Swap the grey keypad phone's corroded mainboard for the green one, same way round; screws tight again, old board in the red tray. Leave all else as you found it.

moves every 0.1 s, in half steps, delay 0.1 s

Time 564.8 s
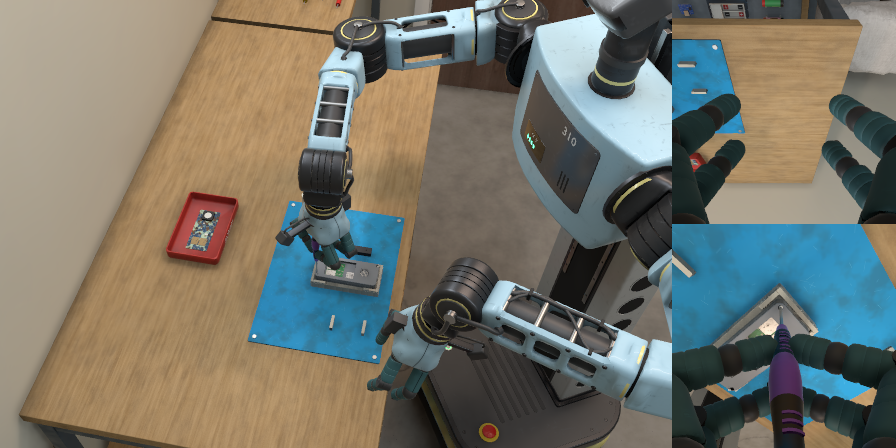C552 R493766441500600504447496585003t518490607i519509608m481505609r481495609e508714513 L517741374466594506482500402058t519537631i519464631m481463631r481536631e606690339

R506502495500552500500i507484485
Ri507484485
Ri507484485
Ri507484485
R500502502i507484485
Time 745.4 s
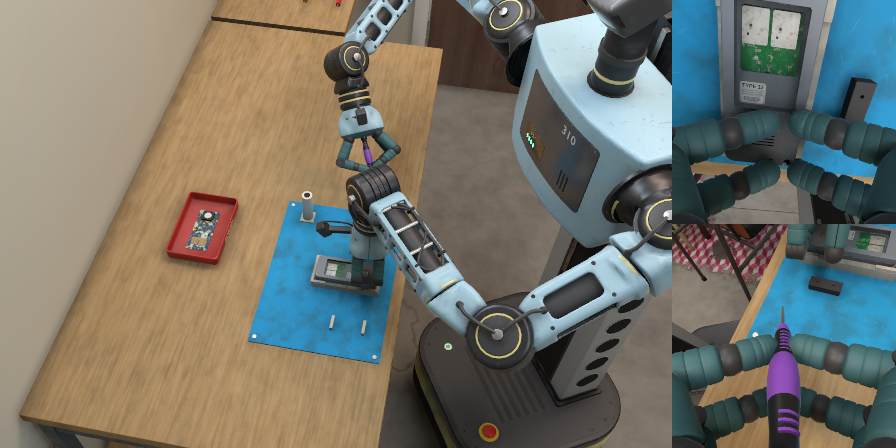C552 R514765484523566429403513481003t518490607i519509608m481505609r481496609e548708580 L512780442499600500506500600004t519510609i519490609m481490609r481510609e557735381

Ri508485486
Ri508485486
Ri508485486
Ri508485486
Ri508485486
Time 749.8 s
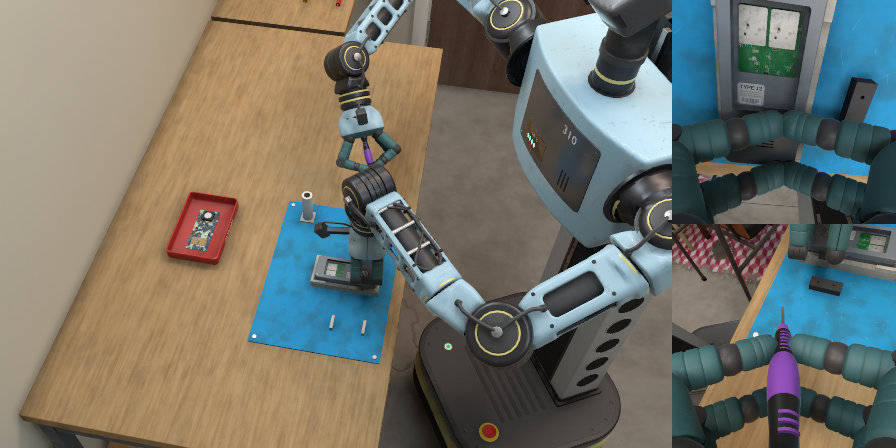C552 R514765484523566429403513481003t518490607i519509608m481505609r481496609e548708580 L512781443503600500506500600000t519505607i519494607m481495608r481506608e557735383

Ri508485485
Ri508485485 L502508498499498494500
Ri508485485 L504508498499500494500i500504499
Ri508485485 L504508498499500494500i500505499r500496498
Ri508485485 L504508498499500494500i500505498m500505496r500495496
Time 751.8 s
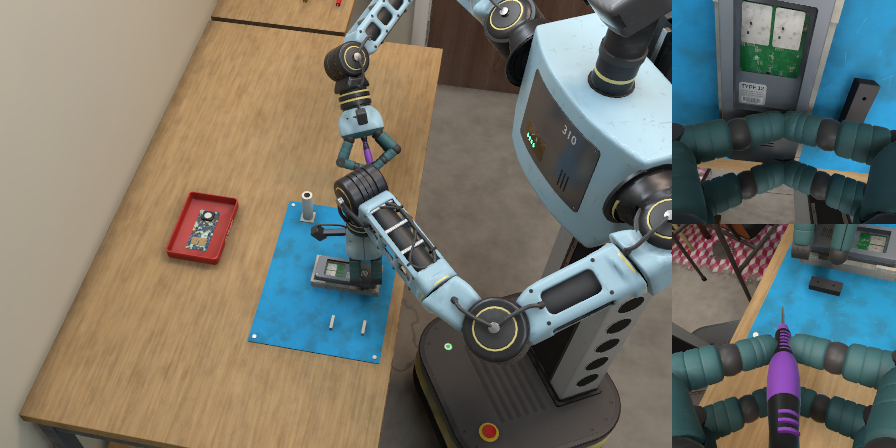C552 R514765484523566429403513481003t518490607i519509608m481505609r481496609e548708580 L512780442508600500502500600000t519505607i519495606m481495608r481505608e556735384

Ri508485485 L504508496500492498500i500513491m500514488r500487488
Ri508485485 L504508496500492498500i500513490
Ri508485485 L504508496500492498500t500491494m500514487r500486487
Ri508485485 L502508496500492498500i500514489m500515486
Ri508485485 Lr500485486
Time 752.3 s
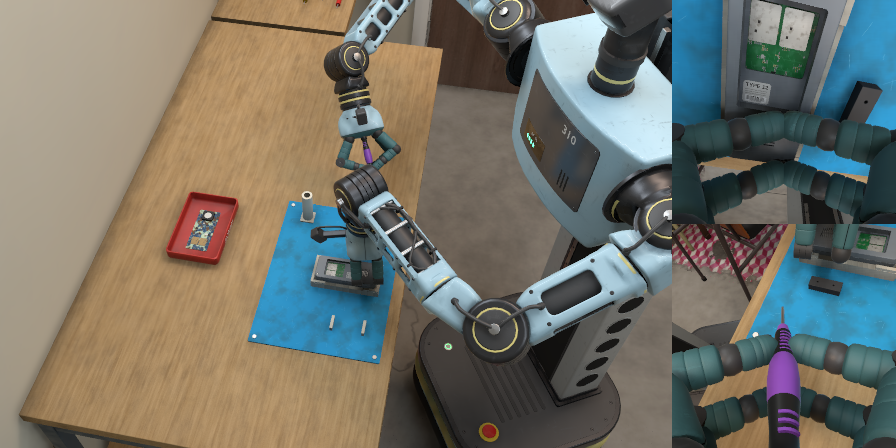C552 R514765484523566429403513481003t518490607i519509608m481505609r481496609e548708580 L512780442508600500498500600000t519504607i519495606m481495608r481505608e556735384

Ri508485485 Lt500490493i500515488m500516485r500485485
Ri508485485 Lr500484485
Ri508485485 Lm500516484
Ri508485485
Ri508485485
Ri508485485 L502508498500498500500
Ri508485485 L504508498500498502500
Ri508485485 L504510498499498506500
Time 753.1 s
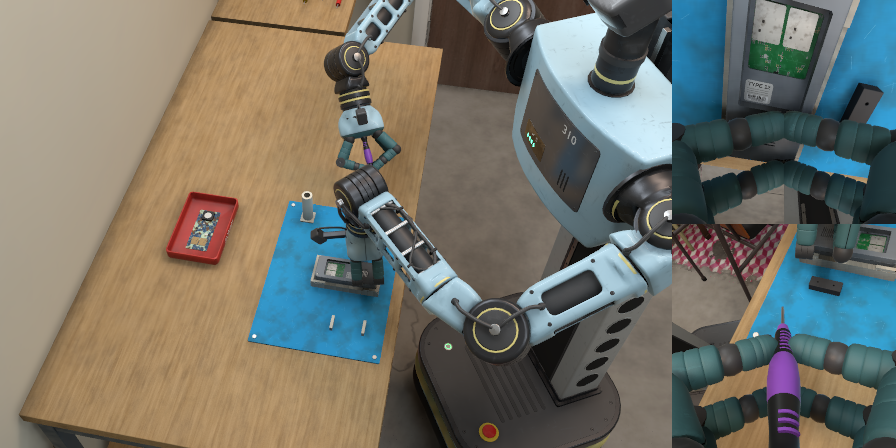C552 R514765484523566429403513481003t518490607i519509608m481505609r481496609e548708580 L512781442508600501496500600000t519504606i519495606m481495608r481505608e557736384

Ri508485485 L504510498499500506500
Ri508485485 L504510498499500508500m500516485
Ri508485485 L504512498501500506500i500515487
Ri508485485 L504514498501500506500
Ri508485485 L502516498501500506500t500490492
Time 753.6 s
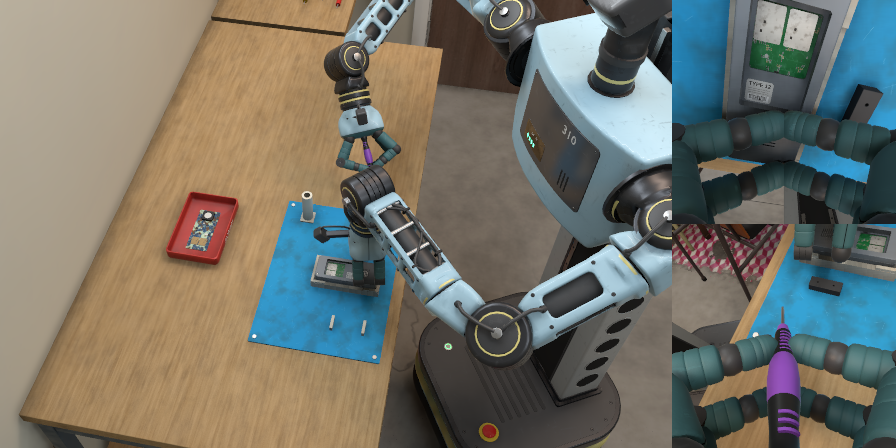C552 R514765484523566429403513481003t518490607i519509608m481505609r481496609e548708580 L512781442503600500496500600000t519504607i519495607m481495607r481505607e557736382

Ri508485485 L502516498499500506500
Ri508485485 L502518498499500506500
Ri508485485 Lm500515487r500485487
Ri508485485 L504518498500500504500
Ri508485485
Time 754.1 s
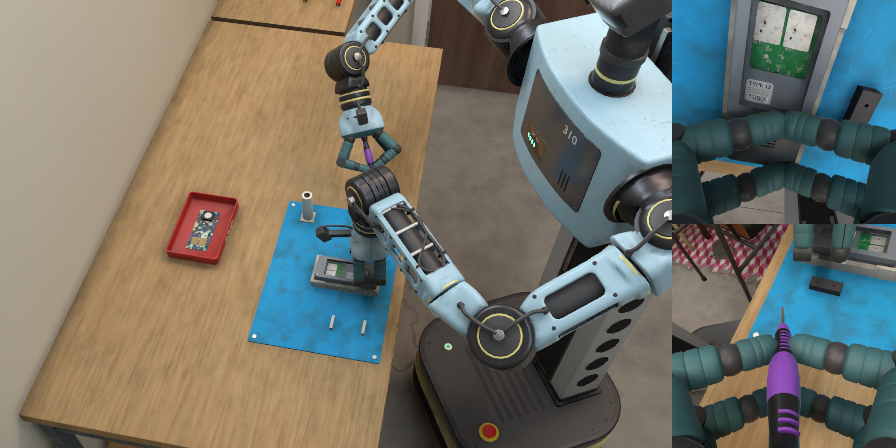C552 R514765484523566429403512481003t518490607i519509608m481505609r481496609e548708580 L512781442499600500497500600000t519504607i519495607m481495606r481505606e558736382

Ri508485485
Ri508485485
Ri508485485
Ri508485485
Ri508485485
Ri508485485
Ri508485485 L502512498
Ri508485485 L502508498500500498500
Ri508485485 L502502498
Ri508485485 L502498498i500515487m500515488r500485488e496492498
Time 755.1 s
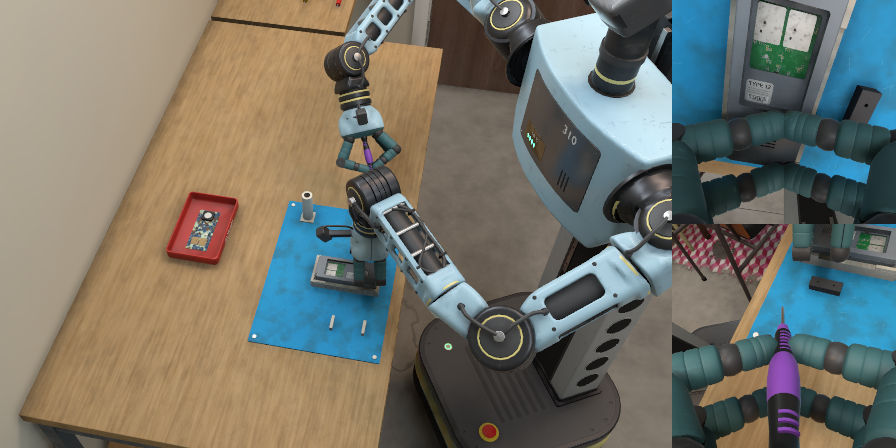C552 R514765484523566429403513481003t518490607i519509608m481505609r481496609e548708580 L512781442500600500497500600000t519504607i519495607m481495606r481505606e558736382

Ri508485485 L502494498t500494495i500511491m500511492r500489492
Rt499510493i508485485 L504490498t500500499i500502498m500502499r500498499
Ri508485485 Lt500505502i500496502m500496502r500504502
Ri508485485 Lt500505502i500495502m500495502r500505502
Rt500510492i508485485
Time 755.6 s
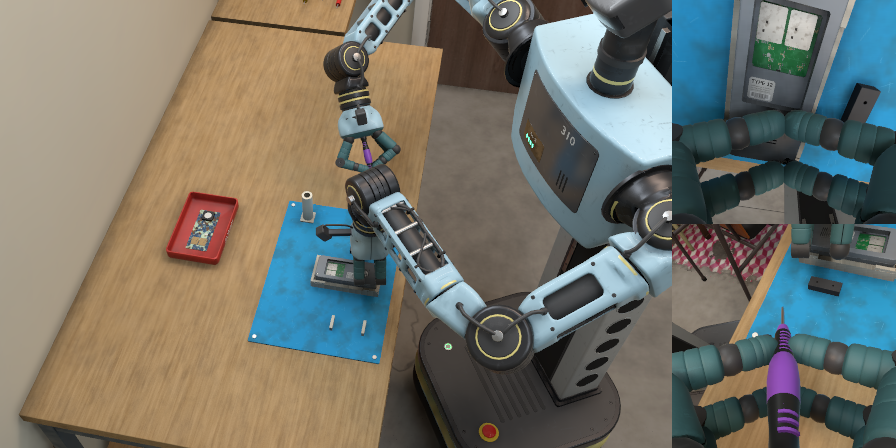C552 R514765484523566429403513481003t518490607i519509608m481505609r481496609e548708580 L512780442500600500497500600000t519509608i519492608m481492608r481508608e557735381

Ri508485485
Ri508485485
Ri508485485
Ri508485485
Ri508485485
Ri508485485
Ri508485485
Ri508485485
Ri508485485 L502502498
Ri508485485
Ri508485485 L502504498
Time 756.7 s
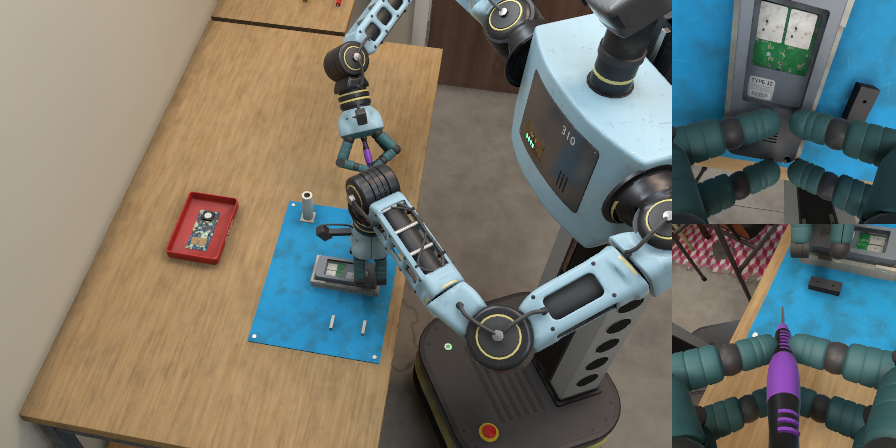C552 R514765484523566429403513481003t518490607i519509608m481505609r481496609e548708580 L512780442500600500497500600004t519510609i519490609m481490609r481510609e557735381

Ri508485485 L502504500
Ri508485485 L502504500
Ri508485485
Ri508485485
Ri508485485
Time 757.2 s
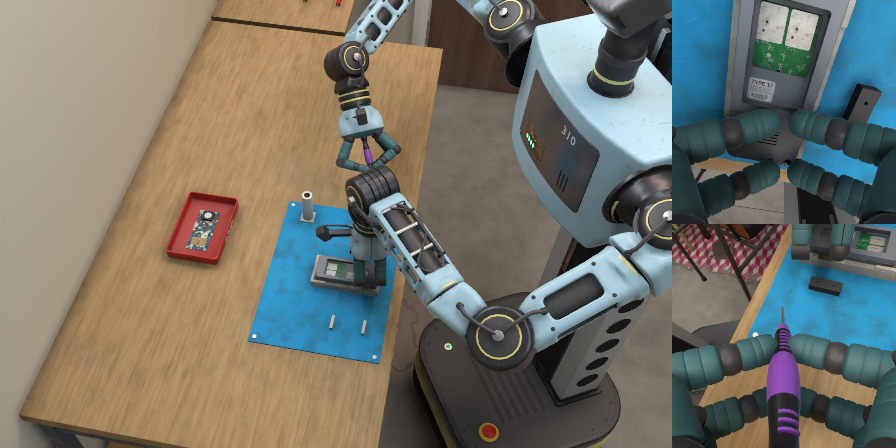C552 R514765484523566429403513481003t518490607i519509608m481505609r481496609e548708580 L512780442500600500497500600004t519510609i519490609m481490609r481510609e557735381

Ri508485485
Ri508485485
Ri508485485
Ri508485485
Ri508485485
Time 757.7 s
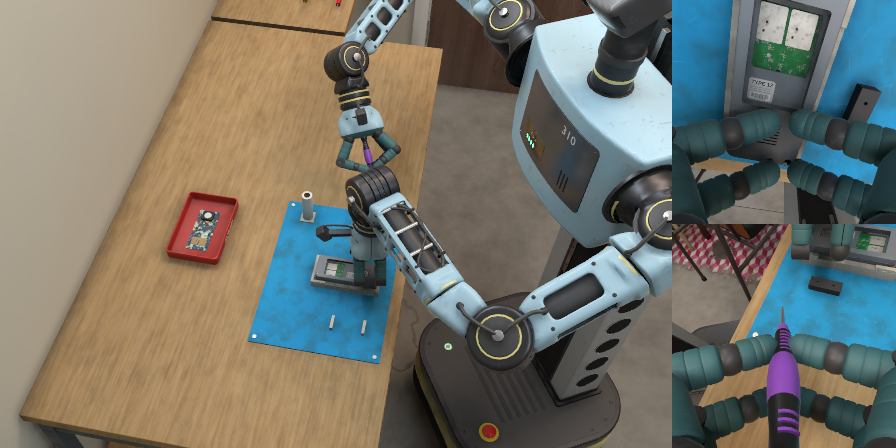C552 R514765484523566429403513481003t518490607i519509608m481505609r481496609e548708580 L512780442500600500497500600004t519510609i519490609m481490609r481510609e557735381

Ri508485485
Ri508485485
Ri508485485
Ri508485485 Li500500501m500500501
Ri508485485
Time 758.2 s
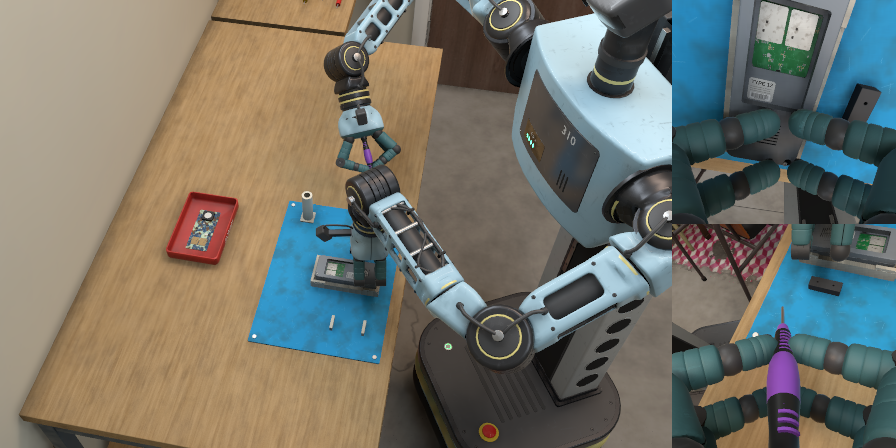C552 R514765484523566429403513481003t518490607i519509608m481505609r481496609e548708580 L512780442500600500497500600004t519510609i519490609m481490609r481510609e557735381

Ri508485485 Lt500500501
Ri508485485
Ri508485485
Ri508485485
Ri508485485 L502504500
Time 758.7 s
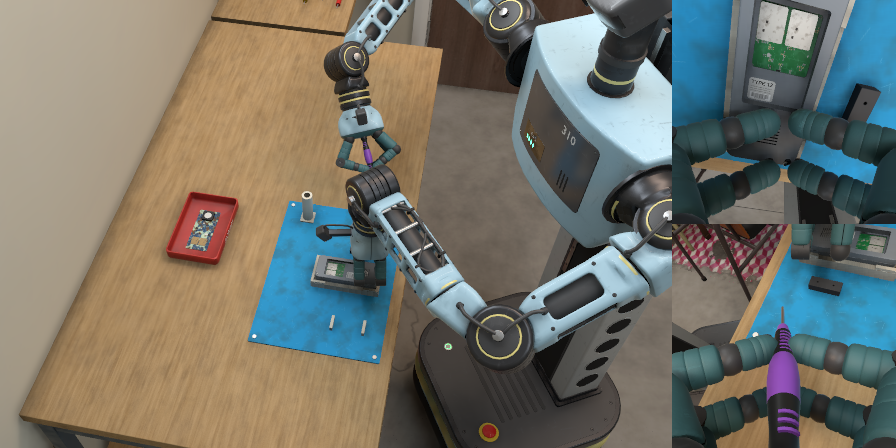C552 R514765484523566429403513481003t518490607i519509608m481505609r481496609e548708580 L512780442500600500497500600004t519510609i519490609m481490609r481510609e557735381

Ri508485485 L502506500t500495500i500505500m500505500r500495500
Ri508485485
Ri508485485 L502508500t500495500i500505500m500505500r500495500
Ri508485485 L502510498t500497498i500505497m500504497r500496497
Ri508485485 Lt500496497i500508495m500507495r500493495
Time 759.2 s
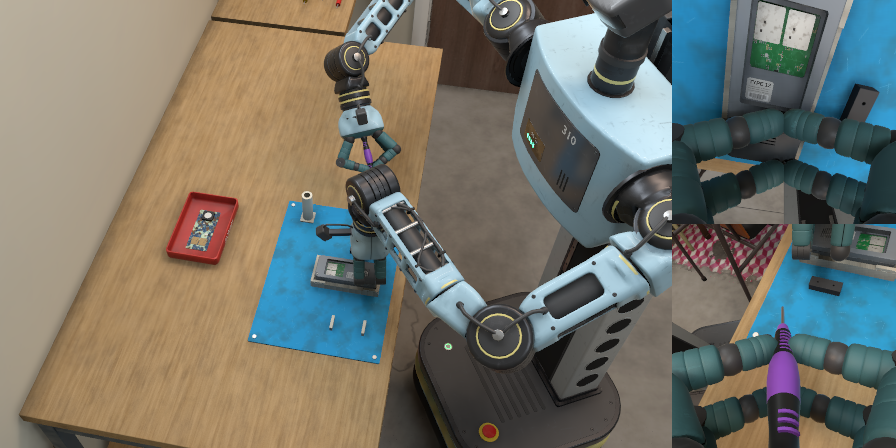C552 R514765484523566429403513481003t518490607i519509608m481505609r481496609e548708580 L512780442499600500497500600000t519506609i519494609m481495609r481506609e557735381

Ri508485485 L502512498t500498498i500504497m500503498r500497498
Ri508485485 Lt500498499i500504498m500503499
Ri508485485 Lt500497499r500497499
Ri508485485 L502512498i500505497m500504498r500496498
Ri508485485 Lt500498499i500504498m500503499r500497499
Ri508485485
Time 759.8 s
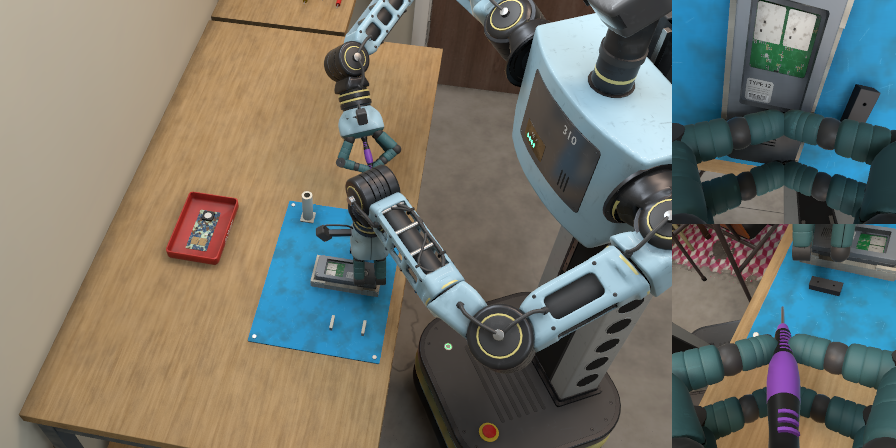C552 R514765484523566429403513481003t518490607i519509608m481505609r481496609e548708580 L512781442500600500497500600000t519505608i519494608m481495607r481505607e557736381

Ri508485485 Lt500497499i500505498m500504499r500496499
Ri508485485 Lt500498499i500504498m500503499r500497499
Ri508485485
Ri508485485
Ri508485485
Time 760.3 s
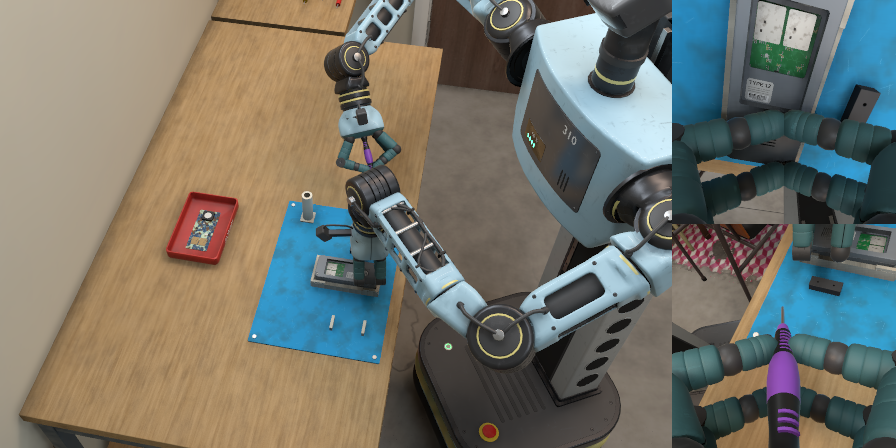C552 R514765484523566429403513481003t518490607i519509608m481505609r481496609e548708580 L512781442500600500497500600000t519505608i519494608m481495607r481505607e557736381

Ri508485485
Ri508485486 L502512498
Ri508485486 L502514498
Ri508485485 L502516498
Ri508485485 L502518498
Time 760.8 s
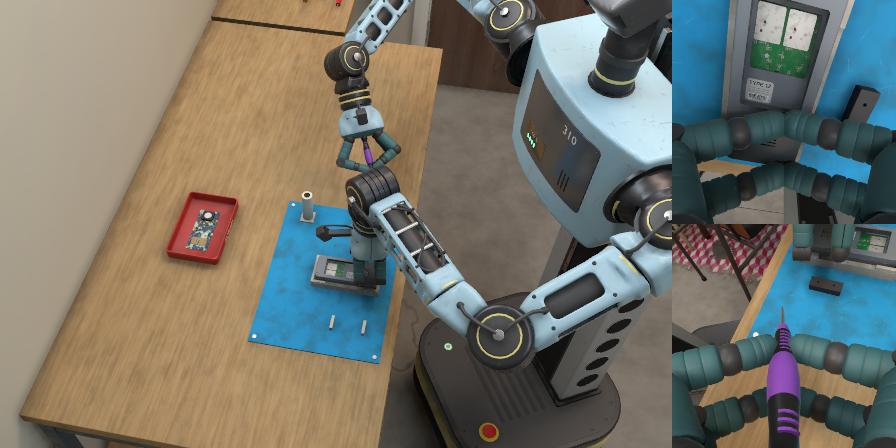C552 R514765484523566429403512481003t518490607i519509608m481505609r481496609e548708580 L512781442499600500497500600000t519506608i519494608m481495607r481505607e557736381

Ri508485485
Ri508485486
Ri508485486 Li500504499m500503500
Ri508485486
Ri508485485
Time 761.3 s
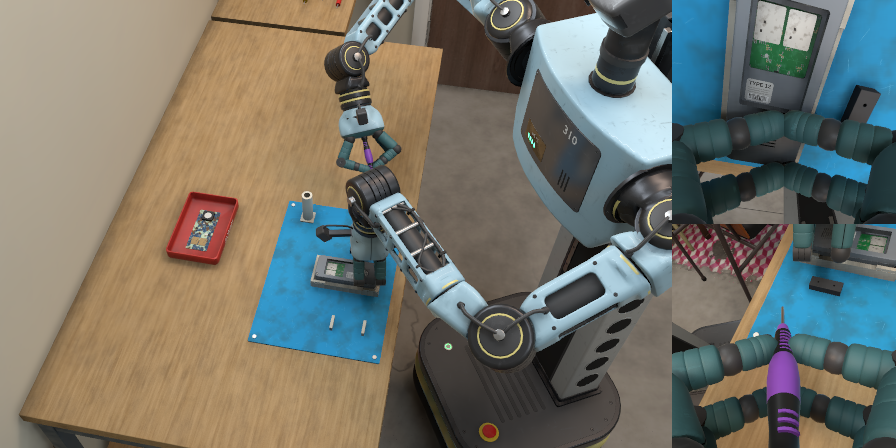C552 R514765484523566429403512481003t518490607i519509608m481505609r481496609e548708580 L512781442499600500497500600000t519505607i519494607m481495607r481505607e557736381

Ri508485485
Ri508485486
Ri508485486
Ri508485486
Ri508485486
